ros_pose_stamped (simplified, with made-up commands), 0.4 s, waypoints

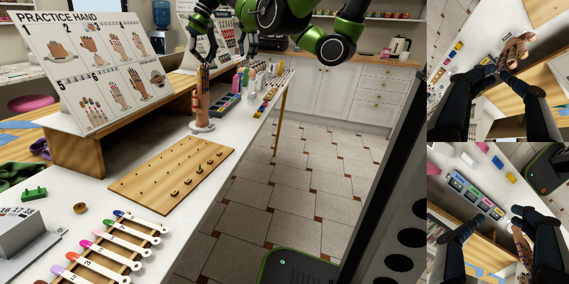R 493 -378 271, 0 0 -100, -75 66 0, 45, tips 0 -31 146, 12 31 147, -12 31 147. L 579 -149 273, -9 -19 -98, 69 69 -20, 6, tips 0 12 145, 12 -11 146, -12 -11 146. Base. Camera 171 727 433, 34 -82 -46, -92 -40 4
right_pose: {position: {x: 0.4929, y: -0.3777, z: 0.2709}, orientation: {x: 0.415, y: -0.910, z: -0.001, w: 0.001}}
right_gripper: {position: 0.0451}
right_thumb: {thumb_x: 0.0000, thumb_y: -0.0314, thumb_z: 0.1455}
right_index: {index_x: 0.0115, index_y: 0.0307, index_z: 0.1468}
right_middle: {middle_x: -0.0115, middle_y: 0.0307, middle_z: 0.1468}
left_pose: {position: {x: 0.5793, y: -0.1489, z: 0.2731}, orientation: {x: -0.378, y: -0.919, z: 0.108, w: 0.007}}
left_gripper: {position: 0.0055}
left_thumb: {thumb_x: 0.0000, thumb_y: 0.0119, thumb_z: 0.1455}
left_index: {index_x: 0.0115, index_y: -0.0109, index_z: 0.1464}
left_middle: {middle_x: -0.0115, middle_y: -0.0105, middle_z: 0.1462}
base: {forward: 0.0000, left: 0.0000, turn_left: 0.000}

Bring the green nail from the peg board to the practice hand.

right_pose: {position: {x: 0.4929, y: -0.3776, z: 0.2709}, orientation: {x: 0.415, y: -0.910, z: -0.001, w: 0.001}}
right_gripper: {position: 0.0449}
right_thumb: {thumb_x: 0.0000, thumb_y: -0.0313, thumb_z: 0.1458}
right_index: {index_x: 0.0115, index_y: 0.0303, index_z: 0.1472}
right_middle: {middle_x: -0.0115, middle_y: 0.0303, middle_z: 0.1472}
left_pose: {position: {x: 0.5517, y: -0.0842, z: 0.2778}, orientation: {x: -0.378, y: -0.919, z: 0.108, w: 0.007}}
left_gripper: {position: 0.0066}
left_thumb: {thumb_x: 0.0000, thumb_y: 0.0120, thumb_z: 0.1456}
left_index: {index_x: 0.0115, index_y: -0.0113, index_z: 0.1463}
left_middle: {middle_x: -0.0115, middle_y: -0.0118, middle_z: 0.1461}
